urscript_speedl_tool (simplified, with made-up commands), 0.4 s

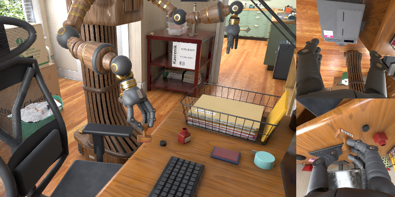R -14 453 749, 35 87 -34, 68 0 73, 20, tips 0 -17 144, 23 12 145, 0 20 147, -23 12 145. L 502 324 1440, 0 100 0, -45 0 -89, 126, tips 0 76 145, 23 -74 147, 0 -74 147, -23 -74 147. Camera 572, 0 42 91, 100 0 0

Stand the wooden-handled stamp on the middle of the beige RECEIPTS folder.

right: speedl(in_tool([-0.114, 0.108, -0.140, -0.16, 0.06, -0.34]), a=5)
right: rq_move(245)
right: set_thumb([0.000, 0.000, 0.000])
right: set_index([0.000, 0.000, 0.000])
right: set_middle([0.000, 0.000, 0.000])
right: set_ring([0.000, 0.000, 0.000])
left: speedl(in_tool([0.000, 0.000, 0.000, 0.00, 0.00, 0.00]), a=5)
left: rq_move(0)
left: set_thumb([0.000, 0.000, 0.000])
left: set_index([0.000, 0.000, 0.000])
left: set_middle([0.000, 0.000, 0.000])
left: set_ring([0.000, 0.000, 0.000])
